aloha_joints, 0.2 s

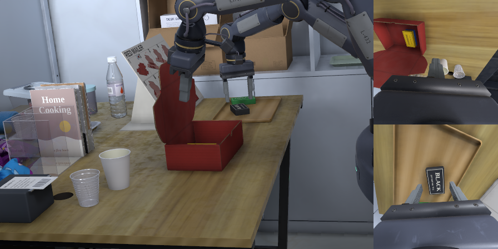R joints 0 53 -50 57 22 72 30, 567 -450 808, 0 0 -100, 92 40 0, 70. L joints -3 24 0 75 -10 68 -2, 563 225 977, 24 -19 -95, 12 98 -16, 0. Torso joints 387. Base. Camera 160 1603 1296, 27 -93 -26, -96 -25 -10
[-0.055, 0.424, -0.001, 1.302, -0.175, 1.183, -0.038, 0.00, -0.003, 0.920, -0.881, 0.999, 0.383, 1.250, 0.517, 0.64, 0.387, 0.000, 0.000, 0.000]

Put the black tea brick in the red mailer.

[-0.055, 0.424, -0.001, 1.302, -0.175, 1.183, -0.038, 0.03, 0.012, 0.950, -0.864, 1.023, 0.394, 1.194, 0.509, 0.64, 0.387, 0.000, 0.000, 0.000]
